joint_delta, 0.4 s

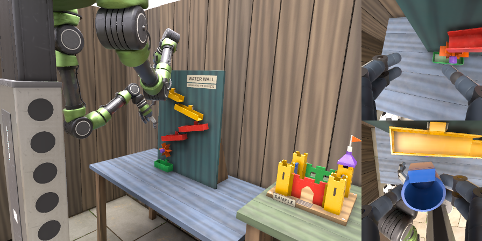R joints -32 55 90 41 -111 137, 572 166 574, 11 10 -99, 15 -99 -8, 47, tips 0 -31 144, 12 33 146, -12 33 146. L joints 2 0 123 25 -94 81, 559 231 310, 56 27 -78, 5 -95 -30, 59, tips 0 39 145, 12 -38 147, -12 -38 147. Torso joints 580. Base. Camera -308 -829 588, 72 67 -18, 69 -72 4

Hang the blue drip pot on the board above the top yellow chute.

R478644289442529558485t500530490i500471491m500472491 L500500500500500500501t500500500i500500500m500500500 B500500500
